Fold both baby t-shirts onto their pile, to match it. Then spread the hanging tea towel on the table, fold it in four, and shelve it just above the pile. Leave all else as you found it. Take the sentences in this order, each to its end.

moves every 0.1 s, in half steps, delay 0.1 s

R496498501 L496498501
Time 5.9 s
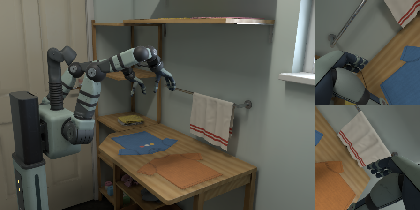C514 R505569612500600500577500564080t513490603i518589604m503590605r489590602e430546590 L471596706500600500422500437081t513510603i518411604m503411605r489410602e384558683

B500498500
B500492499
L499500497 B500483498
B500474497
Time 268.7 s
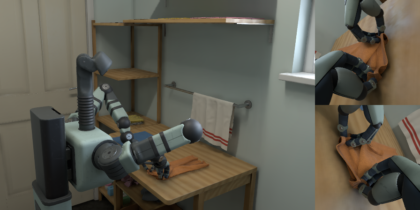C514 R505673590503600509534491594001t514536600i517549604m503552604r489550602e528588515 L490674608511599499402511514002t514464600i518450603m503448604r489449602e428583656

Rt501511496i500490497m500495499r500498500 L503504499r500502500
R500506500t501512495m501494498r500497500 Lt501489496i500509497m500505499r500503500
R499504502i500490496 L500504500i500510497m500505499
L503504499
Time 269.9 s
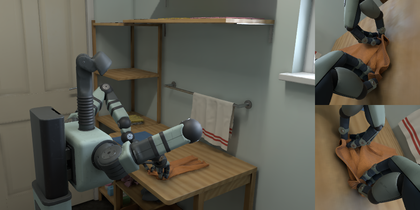C514 R505672590503600509534491594000t515536602i518548605m504549604r489545602e528588515 L491673608511599499402511514001t514464602i517451605m504451605r489455602e429583655

Rr500499500
Ri499488496m500494498
R500500500498500499500 L498498499499498502500r500501500
R500492500496500501500 L500490500501496504500
R502484501494498500500i499488495m500494498 L501480503504494508500i500512496
R504474501492498499500t501515493m500494498r500499500 L503470503503492510500
R504468501494498500500i499487495 L503464503503490510500t501485494m500506498
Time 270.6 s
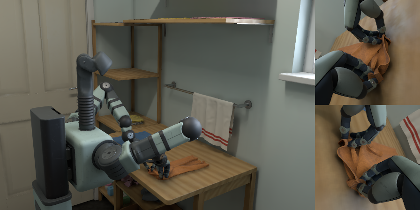C514 R505671590503600506533494594000t514536602i518548605m504548605r489544602e527586516 L492671608508600500401508512001t514464602i518451605m504451605r489455602e429579653

R505466504493498502500 L504464506501492509500r500501500
R511464506493500502500t501516493 L508462509499494508500i498512495
R514460509494502504500 L511460512497494508500t501484493i498513495m500507497
R516460510496504507500m500494498r500499500 L514460513497494508500r500501500
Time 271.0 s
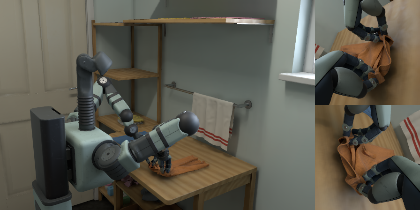C514 R507664591502600501532499595000t514535602i518548605m503548605r489543602e524580514 L493664609501600501400501506001t515464602i519451605m504451605r489456602e428571647

R520460509496506507500 L516460514496494507500
R523462512496506507500i499486494 L520462515496496507500
R523466514496504507500t501517492m501494497 L522466516496496507500i499514495
R522470516496504507500 L522470516496496507500
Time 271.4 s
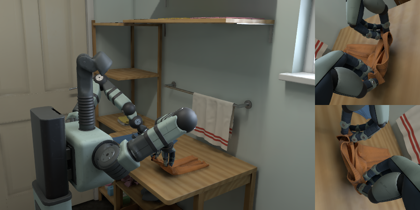C514 R511656593497600497535504594000t514535603i517548605m503547605r489542602e522576512 L496656612496600497400496502000t514464603i518451605m503452605r489457602e424568646

R522472516494504506500 L522472516496496507500
R523474514494502506500 L522474516496498507500t501483492m500507497r500501500
R523478514496502507500m500494497 L522478516496498507500
R523482514496504505500 L521482513496498505500
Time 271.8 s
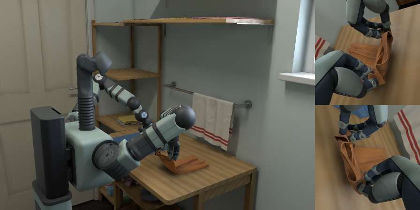C514 R516650596491599493537509593000t514535603i517548605m504547605r489542602e521575513 L501650616491599494400491500000t514465603i517451606m503452605r489457602e424567645

R521486513496502505500e503506516 L521484513496498505500m501507497
R519486513496502505500 L519486513496498505500
R517490512 L515490512498498506500i500514494
R510494508497502501500 L510494508
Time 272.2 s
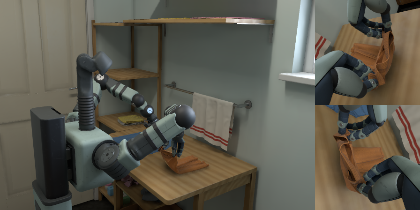C514 R521646599487599491538514592000t514535603i517548605m503546605r489542602e521575515 L506646619487599491401486499000t514465603i517451606m503453605r489458602e426567644

R503496503
L500498500
Lt501482492
hold
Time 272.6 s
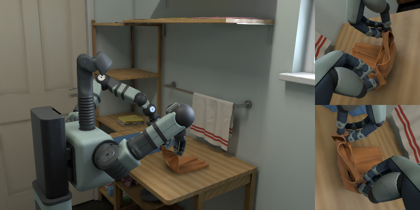C514 R522646601486598490538515591000t514535603i517548605m503546605r489542602e521575517 L507646620485598490401485499000t514465603i519452606m503452605r489458602e427567643

hold
B503500500
B513500500
B526500500
R505504504499500502500 B537500500
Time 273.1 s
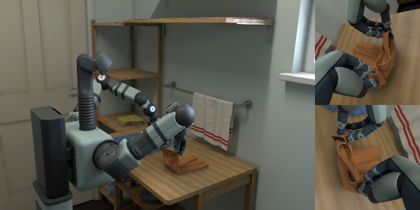C514 R523645601486599490538515591000t514535603i517548605m503546605r489542602e522575518 L508645621486599491401485499000t514465603i519452606m503452605r489458602e429567644

B543500500
B545500500
R495496496 B540500500
L493494496500500500500 B531500500
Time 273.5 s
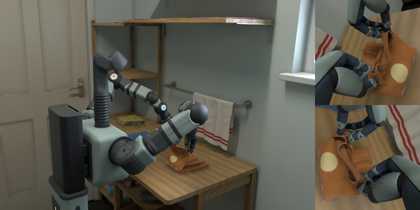C514 R539646612485598489538516591000t514535603i517548605m503546605r489542602e536575528 L524646631485598490401485499000t514465603i519451606m503452605r489458602e443567654

B518500500
hold
hold
hold
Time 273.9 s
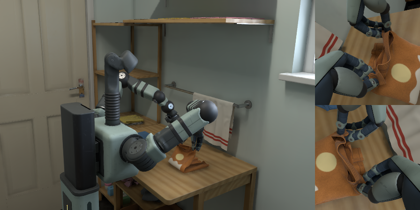C514 R546646617485598489538515591000t514535603i517548605m503546605r489542602e544575532 L531646636484598490401484499000t514465603i519451606m503452605r489458602e450567659

hold
hold
hold
hold
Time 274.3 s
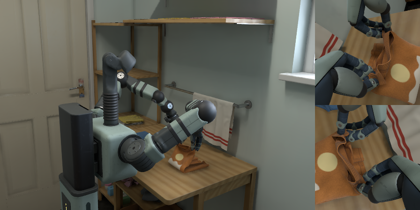C514 R545646617486598490538515591000t514535603i517548605m503546605r489542602e543575533 L530646636485598490401485498000t514465603i519451606m503452605r489458602e450567659

hold
R504502501499500502500 L503502503499500502500
R511508506496500505500 L511508506496500505500
R516514510495500509500 L516514510493500508500
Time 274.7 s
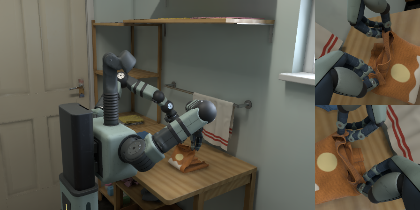C514 R545646617485598490538515591000t514535603i517548605m503546605r489542602e544575533 L530646636484598490401484499000t514465603i519451606m503452605r489458602e451567659

R516514510494500511500 L518514510493500508500
R516516510492500510500 L518514510492500510500
R518516510492500510500 L518514510492500510500
R520518511492500512500 L519518513492500512500
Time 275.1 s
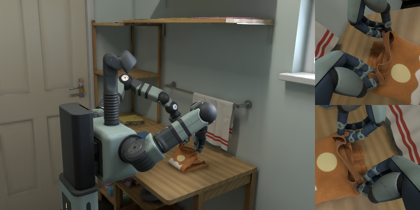C514 R549649619478596485537522590000t514535603i517548605m503546605r489542602e545578537 L534649638478596485403477500000t514465603i519452606m503452605r489458602e456570659

R519518513492500512500 L519520513492500512500
R519520513492500512500 L519520513492500512500
R517520512494500513500 L517518512492500510500
R518520510494500511500 L517518512494500511500
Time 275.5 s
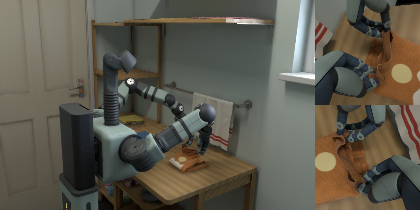C514 R553653622470593479534531589000t514535603i517548605m503546604r489542602e545581544 L538653641469593479405469501000t514465603i519452605m503452605r489458602e463575658

R516520510492500510500 L515520512494500511500
R514518509493500508500 L513518511495500509500
R512516508495500509500 L512516508494500506500
R510512508496500507500 L509514505496500507500
